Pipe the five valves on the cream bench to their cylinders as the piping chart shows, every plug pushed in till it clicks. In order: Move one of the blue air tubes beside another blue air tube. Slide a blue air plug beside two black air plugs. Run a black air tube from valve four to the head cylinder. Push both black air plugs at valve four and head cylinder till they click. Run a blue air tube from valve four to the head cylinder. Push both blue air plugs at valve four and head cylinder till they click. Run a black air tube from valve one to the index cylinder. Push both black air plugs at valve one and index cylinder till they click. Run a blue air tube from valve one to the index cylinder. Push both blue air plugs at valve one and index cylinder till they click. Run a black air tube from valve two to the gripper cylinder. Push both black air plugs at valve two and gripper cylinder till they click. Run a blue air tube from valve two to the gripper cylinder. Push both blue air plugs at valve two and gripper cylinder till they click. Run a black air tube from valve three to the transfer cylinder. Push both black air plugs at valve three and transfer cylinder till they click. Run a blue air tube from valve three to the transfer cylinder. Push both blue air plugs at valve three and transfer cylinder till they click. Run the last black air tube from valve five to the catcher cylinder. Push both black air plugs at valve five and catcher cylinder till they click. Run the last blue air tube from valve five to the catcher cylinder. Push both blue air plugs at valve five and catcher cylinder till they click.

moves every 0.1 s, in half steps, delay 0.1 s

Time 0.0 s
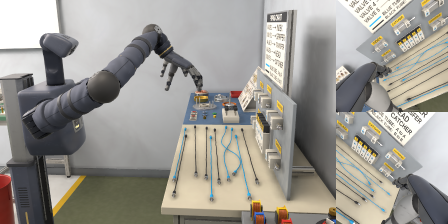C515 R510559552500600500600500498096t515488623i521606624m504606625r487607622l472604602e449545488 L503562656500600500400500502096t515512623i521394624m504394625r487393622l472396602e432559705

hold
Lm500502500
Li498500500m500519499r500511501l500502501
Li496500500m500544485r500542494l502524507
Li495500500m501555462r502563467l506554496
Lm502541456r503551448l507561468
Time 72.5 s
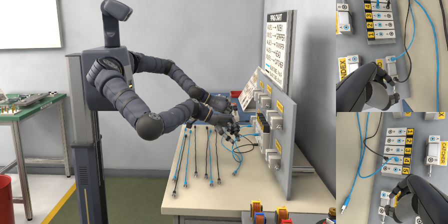C515 R561619568546564438582496557007t515531624i515563625m506543574r490540566l479539559e480584514 L575623685560563549434505575008t515469624i515436626m506457574r490460566l479461559e496564747

R468528457501538498500 L472520530500462500500
R470530458500536500500 L475522529499464497500
R470530458500536500500 L477524530499464497500e510520483
R470532458500538500500 L477526530500462500500e513518482
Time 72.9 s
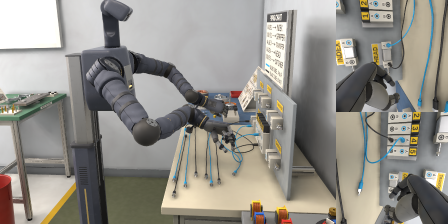C515 R554625558529564429594494533007t515531624i515563625m506543574r490540566l479539559e477589515 L568628692545563563416506554008t515469624i515436626m506457574r490460566l479461559e496569745

R470536461500538500500 L478528529500462500500e511522481
R474542463500538500500 L480532525500464500500e511528478
R477544465499536497500 L483536525500464500500e512528477
R481548470501536498500 L485538521498464499500
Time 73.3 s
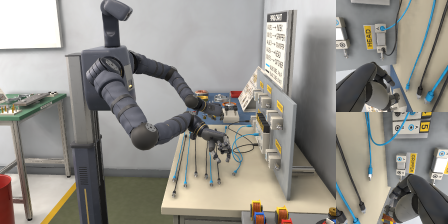C515 R547633550508565424600494505007t515531624i515563625m506543574r490540566l479539559e475594518 L563634699527564572405507529008t515469624i515436626m506457574r490460566l479461559e498574741

R484546476500530500500 L490538517498468499500
R491540485500518500500 L494536510500480500500
R495532492500508500500 L497530505
R499516497
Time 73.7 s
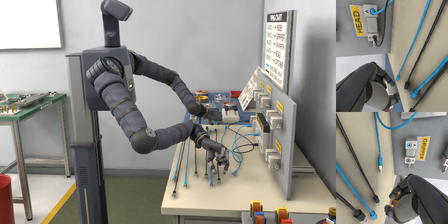C515 R544642545495565424599493487007t515531624i515563625m506543574r490540566l479539559e474599521 L561642702513564576401507510008t515469624i515436626m506457574r490460566l479461559e500580736

L497504501500500500500
R499500502
L500500500
R500504500 L503504499
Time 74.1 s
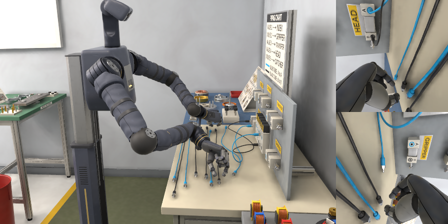C515 R543643545494565424599493486007t515531624i515563625m506543574r490540566l479539559e473600522 L560643702513564576401507510008t515469624i515436626m506457574r490460566l479461559e500581736

R498512499 L503512499500498500500
R498522499498498499500e500500500 L503522499500494500500
R500528500498496499500 L504528500500492500500
R500528500500496500500 L506530499500494500500
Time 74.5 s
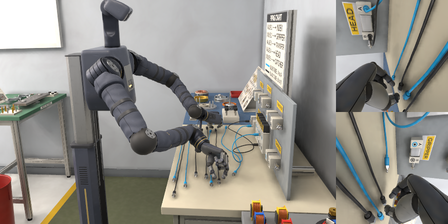C515 R543647545495564423599493488007t515531624i515563625m506543574r490540566l479539559e473600522 L561646702510564576401507507008t515469624i515436626m506457574r490460566l479461559e500582734

R497526501500496500500 L503526499500496500500
R500516500 L500518500500496500500
R500510500t503499501 L497512501
Rt504499501 Lt504502501
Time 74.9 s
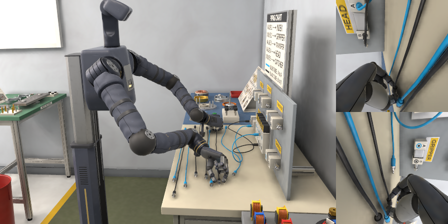C515 R543650545497564423599492490007t512531624i515563625m506543574r490540566l479539559e473601523 L561650702508564577400508504007t512468624i515436626m506457574r490460566l479461559e501585731

R501510498t505498501 Lt505503501
Rt506498501 Lt506503501i500502499
Rt505504501i501495500 Lt505497501i501507500
Rt504504501 Lt504496501i501506500
Rt504505500i501494500 Li501507500
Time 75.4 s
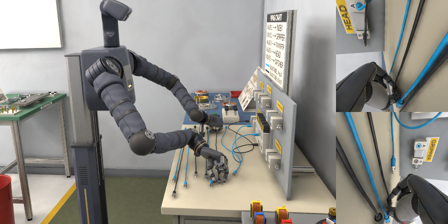C515 R543650545497564423599492490006t511532624i515563626m506543574r490540566l479539559e473601523 L561650702508564577400508504006t512467624i515436626m506457574r490460566l479461559e501585731

Rt504507500i501492500 Lt503494500i501510499
Rt503507499i501492499 Lt504493500i502511499
Rt503506500i501490499 L501512503499500502500t504493499i502512498
Rt503504498i501490497 Lt503496499i501510498
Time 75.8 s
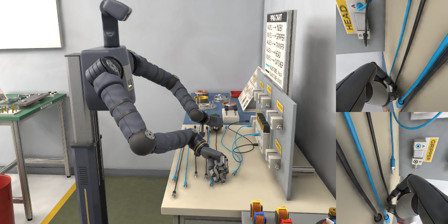C515 R543650545498564423599491490001t512536625i515560627m506543574r490540566l479539559e473601523 L561650702508564577400508504001t512463625i515439628m506457574r490460566l479461559e501585731

Rt504510497i503485495m500500498r500500498l500500498 Lt504491497i502514496m500500499r500500499l500500499
Rt505515495i504481493m500500497r500500497 Lt504485495i503519493m500500497r500500497l500500497
Rt505517494i503483493m500500497l501500497 Lt505483494i504521492l501500497
R496508500t505516494m500500497r500500497 L496508502t504483494i504522492m500500497r500500497
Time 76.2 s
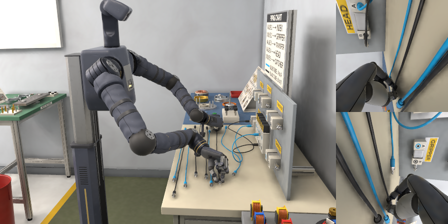C515 R544650545498564423599491490000t512535625i517557627m506543572r490540564l479539558e473601523 L562650702509564577400509504000t512462625i515440627m506456572r490460564l478461557e501585731

R496500502t504516494m500500497r500500497l501501498 L496500500m500500497r500500497l501499498
R498488503i503481493m500500497l500500498 L496490495m500500497l501500498e505488503
R500472504t503514495m500500497r500500497l500500498 L498474492m500500497r500500497l500500498
R500462507t502512497i502486495m500500497l500500498 L500462493t503487496i502518494m500500497l500500498
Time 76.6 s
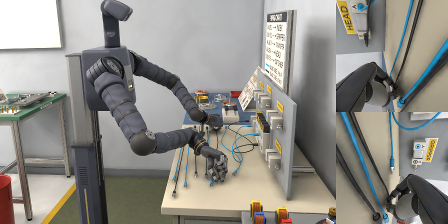C515 R543648546497564423599492490000t513536624i516558626m506544568r490540561l479540555e473601523 L561649701508564576400508504000t513462624i516441627m506456569r490460561l479460555e502584731

R499464509t502508498i502490497m500500497r500501497l500501498 L498464492t503491497i501513496m500500497r500499497l500500498
R500470507t502508498i502491497m500500497 L500470493t503492498i501512497m500500497l500499498
R502484504m500501498l500501499 L500484496t503490497m500499498
Ri501492497r499502500 Lt502489497r500498500l500499500
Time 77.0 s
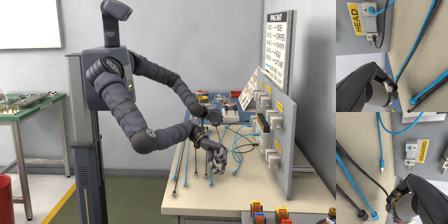C515 R543641547497564423599492490000t513535625i516557626m507544565r490541558l479540553e474599522 L561641700508564576400508504000t513464625i516442627m506456565r490459558l479460552e502582732

R500500500m500501500
hold
R502498504 L501496498
R509492512500498500500 L504486493500502500500
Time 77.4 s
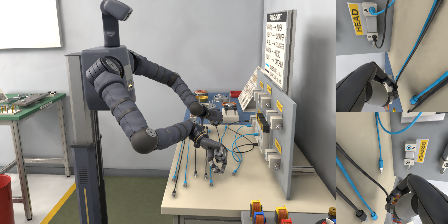C515 R543641547497564423599493490001t513535625i516558626m507545564r490542558l478541552e474599522 L561641699508564576400507504000t513464625i516442627m506455564r490458558l478459553e503581732

R518482525500494500500 L509474489500508500500
R525474539500484500500 L511466486502520501500
R532468550499474502500i501492498m500499501l500500501e527486510 L509460485502530501500t501489497i502510497m500500501
R539462559499468502500e531480510 L508458486501536503500
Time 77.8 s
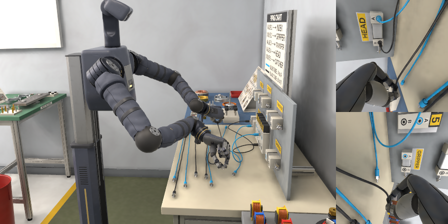C515 R548637554503564423600493498001t513535625i516558626m507545565r489542558l478541552e477599524 L563636697515563576401507514000t513464625i516442627m506455564r490458558l478459553e503579734

R541458563499466502500e530480512 L511458486499538502500
R543458564499464502500e529480511 L512458484500536500500
R543460564499464502500e529480511 L512458484502536501500
R543460564500464500500t501509497i501490497r500499500l501500500e529478511 L511458486502538501500t502490497
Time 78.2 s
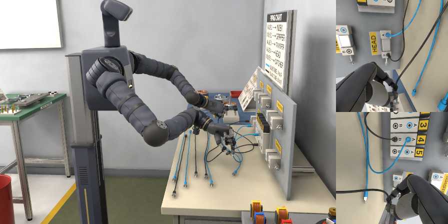C515 R559627569524563426596495526000t513535625i516558627m507544565r489543558l478541553e486594528 L567625693537563568410506543000t513463625i516442627m506455565r490458558l478459553e499570742

R542462566502464501500t501511497i502489497 L511458486501538503500t502489497i502512496
R539464566501464503500t501512496i502488496m500501499r500500499l501500499 L511458486501536503500t502488496i502514495
R536466567499464502500t502513496i502486495m500501498r500501498 L513456487500536500500t502486496i502515495m500500499r499500499l500500499
R535468569500462500500t502514495i502485494l500501498 L513458487500536500500t502485495i501516495m500500498l500499499
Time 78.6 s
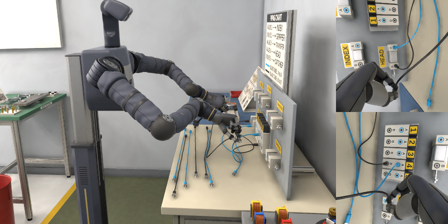C515 R568620582539563433588496548000t513536624i516558626m507544565r490542558l478541552e490590530 L570617689551563558423504563000t513464625i517442627m506455565r490458558l478459553e495565747

R532470571500462500500t503515495 L515458488501536503500t503484495r500499498e479460522
R528472573501464503500m500500499r500501499 L516458486501538503500i503518494
R527476575501464503500e527474521 L518458485501538503500l500500499
R526482577500464500500e524476522 L520460486501536503500
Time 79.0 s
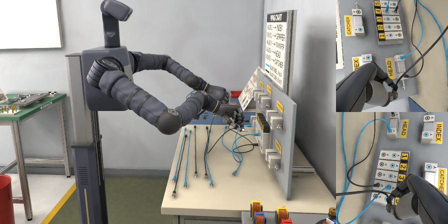C515 R575614598555564446572497570000t513536624i516557626m507545563r490543556l478542551e496586534 L573608686564564543443502582000t512463625i516442627m506455563r490457556l478458551e490557752

R521492576500464500500 L523460489500536500500m500500499
R520504575499464502500 L524462487499538502500
R521516574501464503500 L527466486501538503500
R519534568502462501500 L530466486501536503500
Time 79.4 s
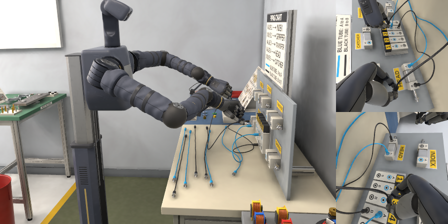C515 R581613615567564462551499586000t513536624i516557626m507545563r490543556l478542551e501582540 L579600682573564524467501595000t512463625i517443627m506455563r490457556l478458551e488551754

R516546559500464500500 L532470487501536503500
R512548542500470500500 L532476489500532500500
R509548531501474503500 L530482493500526500500e517478487
R512548526501476503500 L530486493502524501500t504486496i500514495
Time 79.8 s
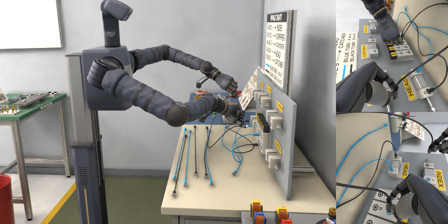C515 R584622627573564478529499596000t513536624i516557626m507545563r490543556l478542551e503583545 L586594679576565506491500600000t512463625i517443627m506455563r490457556l478458551e491542752

R518546525499474502500 L534488490502528501500t504490497i500510497
R525540520500478500500 L537492490500530500500t504491497i500509497m500500502r500501501l501500501
R526530511502488501500 L534500490499520502500t504489497i502510497
R521520504t502512496i502489496 L526504492t503487496i502512496
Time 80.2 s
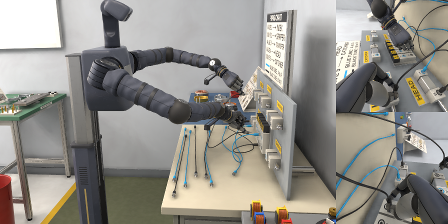C515 R589632632575565490513500599000t513536624i516557626m507545563r490543556l478542551e505581549 L593592677575565492510500599000t514464625i516442627m506455564r490457556l478458551e496546748

R512506500500498500500t502508498i501493498 L512502496t502489497i502510497
Rm500500501r500499501l501499501 L501500498r499500501l500501501
Rm500499502l501499502 Lm500500501
R498500499r500499502 Li501510497
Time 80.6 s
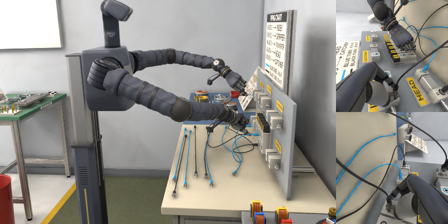C515 R591633633575565491512500599001t513536624i516558626m507545564r490543557l478541551e506580552 L596593676575566491511500599000t514464625i516442627m506455565r490458557l478459552e499548746

Rm500500502 Lr500500501
hold
R500504500500504500500 L503498499501500503500
R502508501500512500500 L507496500502502508500
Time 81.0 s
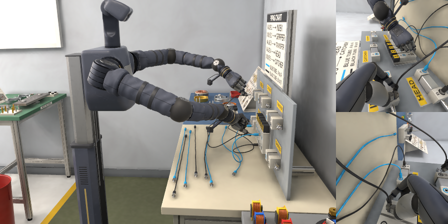C515 R591633632575565491512500599001t513536624i516558626m507545566r490542558l479541553e506580552 L596593676575566491511500599000t514464625i516442627m506455565r490458558l478459553e499548746

R505506503 L510494499500502507500
R509502501500506500500 L510498499500500504500
R510500499500502500500 L510500499
R508500498 L508500498t501489497l501500501
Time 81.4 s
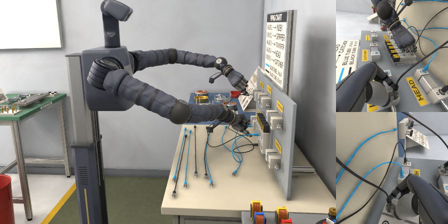C515 R592635633574566487518500598001t513536624i516558626m507545566r490542558l479541553e506583554 L598593676572569491512500599000t514464625i516442627m506455565r490458559l478459553e501547744

L506498499
R503500499
hold
hold
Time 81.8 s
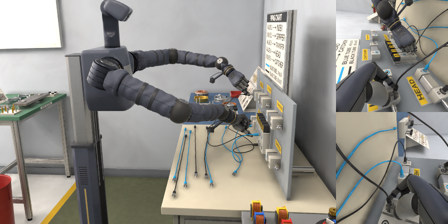C515 R593634632574565487518500598001t513536624i516558626m507545566r490542558l479541553e506582555 L599592676572569491512500599000t514464625i516442627m506455565r490458559l479459553e502548743

hold
hold
R503500499 L504502500
R507502497t501512496i502488496 L508502498t500486495i502514495
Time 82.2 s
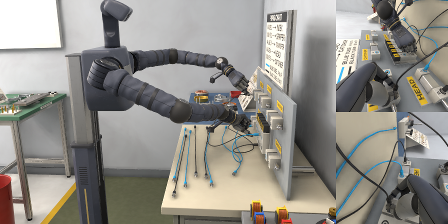C515 R593634632574565487518500598001t513536624i516558626m507545566r490542558l479541553e506582555 L599592676572569491512500599000t514464625i516442627m506455565r490458559l479459553e502548743

R514502497t501515495i502485495m500500499r500500499l500500499 L515504498t501482494i503518494m500500499r500500498l500499499
R519502495t502516494i503484494m500500498r500501498l500501499 L522504499t501479492i504521492m500500498l500499498
R519502495t502519493i504481493 Lt501477491i504523491r500499498
Rt502521492i504479492m500500498l500501499 L513504498t502474489i503526489
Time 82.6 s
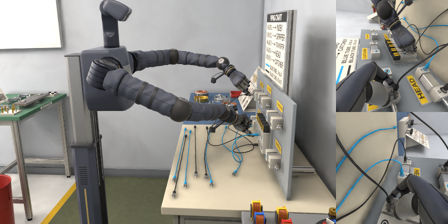C515 R595634632575565487517500598000t513536624i516558626m507545565r490543557l478541552e507581556 L601592676572569491512500599000t514463625i519442627m506455564r490458557l478459552e504548742

Rt502524490i503477490r500500499 Lt502473488i501528487r500499499
Rt502526489i500475488 Lt503471487i503531485m500500499
Rt503528488i500473487
hold
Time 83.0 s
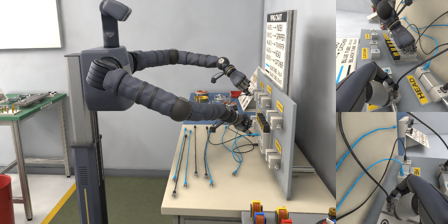C515 R595634632574565487517500598000t512537624i516557626m507545563r490543556l478542551e507581556 L600593676572569491512500599000t513462624i517442627m507455563r490457556l478458551e504548742

hold
hold
hold
R505502496499486497500t504520493i504480492e509472489 L504504500500508493500t503479492i503522491
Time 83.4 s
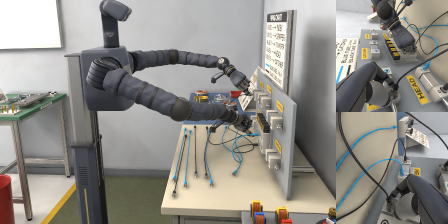C515 R595635632574565487517500598000t512537624i516557626m507545563r490543556l478542551e507581556 L600593676572569491512500599000t513462624i517442627m507455563r490457556l478458551e504548742

R499502494499474497500t501506498i501494498 L497506501499514486500t501494498i501507498
R498502496501480498500t499499500i497501500 L498506499497510489500t500501500i500499500
R498502499500492500500t499497500i492503500 Lt500502500i500498500
Rt500496500i497503499 L501502498500502500500t500503500i499497500
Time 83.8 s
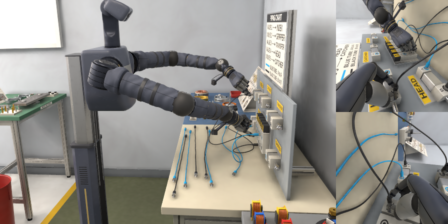C515 R595635632577564496505500600002t512535624i517559627m507545563r490543556l478542551e509575554 L600593676576564486518500598002t513465625i517440627m507455563r490457556l478458551e502551744

R503500499t501496500i499504499m500500501r500500501 Lt500504499i499495499m500500501r500500501
Rt502495500i499505499m500499505r500498504l500500503 Lt501506500i499495499m500500502r500501502l500502504
Rt502498500i499503499m500499504r500499503l501498505 Lt502506500i499497499m500501507r500503504l500501503
Rt502499500i499500500m499499507r500498507l501497504 Lt502503500i499500499m500501505r500504505l501503504
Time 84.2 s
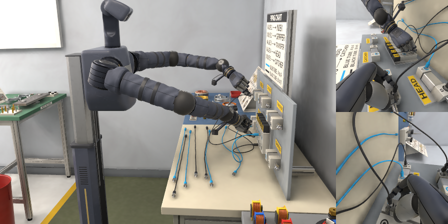C515 R595635632577564496505500600008t513531624i516564626m507544566r490542559l478542553e509574554 L600593676575564486519500598009t513469624i516436626m507455564r490457558l478460553e502551743

R497498501i500499500r500499505l501498504 L497500501t501499500m500502505r500502504l501501505
R497498501m500500505r500499505l500500503 Lm500501504r500501503
Rl500500503 L498500499r500500502
Rm500500502 L498500499r500500502
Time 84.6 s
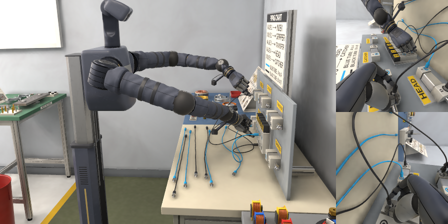C515 R595634632577564496505500600008t514530624i515563625m507543572r490540565l478540558e509574554 L600593676575564486519500598008t515470624i515437625m507458571r490461564l479461559e502551743

Rm500500502r500500501 Lm500499502l500500501
Lr500500502
Rt500504500i500495500 L500500500t500495500i501504500m499499502r500499502
hold
Ri500495500 L503500499t500495500i500505500
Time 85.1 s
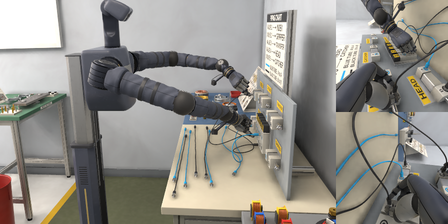C515 R595634632577564496505500600005t514532624i515561626m507543574r490540566l478539559e509574554 L600593676575564486519500598005t515467625i516438625m506457574r490460566l478461560e502551744

Rt501504500i501495500 Lt500499500i500505500
Ri500499500 Lt500499500i500501500
Rt501504499i501494498 Lt501489496i502510496m500500499r500500498l500500499
R503500499t502515495i503483493m500500497r500500498l501500498 L503500499t502478492i503519492m501500497r500500497l501500497
